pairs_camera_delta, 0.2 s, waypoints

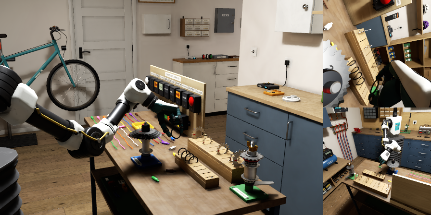R 53 95 1310, 35 91 -22, 85 -20 49, 24, tips 15 19 124, 15 73 125, 7 44 71, -10 40 63, -21 39 57. Base. Camera 581, 1 -97 -25

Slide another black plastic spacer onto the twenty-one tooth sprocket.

position x=-25 y=-20 z=+13 rotation rx=-8.7 ry=-0.5 rz=-6.1 grip=-15 thumb thumb_x=+0 thumb_y=+3 thumb_z=+0 index index_x=+0 index_y=-3 index_z=+0 middle middle_x=+0 middle_y=+0 middle_z=+0 ring ring_x=+0 ring_y=+0 ring_z=+0 little little_x=+0 little_y=+0 little_z=+0 | base forward=+0 left=+0 turn_left=+0.0
